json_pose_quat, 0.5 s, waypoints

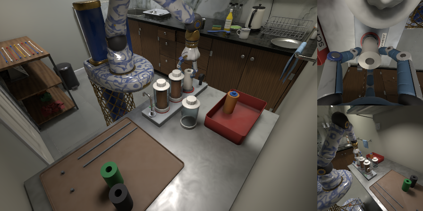R 412 190 143, 0 0 -100, -91 41 0, 46, tips 0 -31 146, 27 16 146, -27 16 146. Base. Camera 818 -453 582, -53 52 -67, 73 69 -4
{"arm": {"position": [0.412, 0.190, 0.143], "rotation": [0.001, -0.542, 0.840, -0.001], "gripper": 0.046, "thumb": [0.000, -0.031, 0.146], "index": [0.027, 0.016, 0.146], "middle": [-0.027, 0.016, 0.146]}, "base": [0.000, 0.000, 0.000]}

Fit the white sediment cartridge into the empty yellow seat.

{"arm": {"position": [0.412, 0.190, 0.177], "rotation": [-0.002, -0.527, 0.850, 0.001], "gripper": 0.065, "thumb": [0.000, -0.041, 0.146], "index": [0.035, 0.020, 0.146], "middle": [-0.036, 0.020, 0.146]}}
